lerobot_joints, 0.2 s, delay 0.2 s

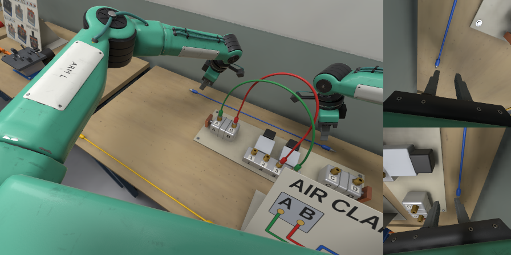R joints 98 44 -116 94 88 -92 -31, 586 -354 107, -18 -36 -91, 97 -21 -11, 32. L joints 95 7 -116 62 84 -83 -44, 746 104 112, 17 39 -91, -97 20 -10, 34. Torso joints 720. Base. Camera 130 15 622, 58 14 -80, 23 -97 0
{"right_j1.pos": 97.7, "right_j2.pos": 44.4, "right_j3.pos": -116.1, "right_j4.pos": 93.6, "right_j5.pos": 87.6, "right_j6.pos": -92.0, "right_j7.pos": -31.0, "right_grip.pos": 29, "left_j1.pos": 94.8, "left_j2.pos": 7.4, "left_j3.pos": -116.0, "left_j4.pos": 62.2, "left_j5.pos": 84.3, "left_j6.pos": -82.5, "left_j7.pos": -44.2, "left_grip.pos": 31, "t1.pos": 719.9, "forward.pos": 0.0, "left.pos": 0.0, "turn_left.pos": 0.0}

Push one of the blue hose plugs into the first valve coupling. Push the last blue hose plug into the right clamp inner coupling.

{"right_j1.pos": 93.9, "right_j2.pos": 35.7, "right_j3.pos": -120.4, "right_j4.pos": 83.6, "right_j5.pos": 82.1, "right_j6.pos": -96.6, "right_j7.pos": -23.4, "right_grip.pos": 29, "left_j1.pos": 88.3, "left_j2.pos": -3.1, "left_j3.pos": -122.6, "left_j4.pos": 43.1, "left_j5.pos": 78.3, "left_j6.pos": -85.2, "left_j7.pos": -57.0, "left_grip.pos": 31, "t1.pos": 720.0, "forward.pos": 0.1, "left.pos": 0.0, "turn_left.pos": 0.0}
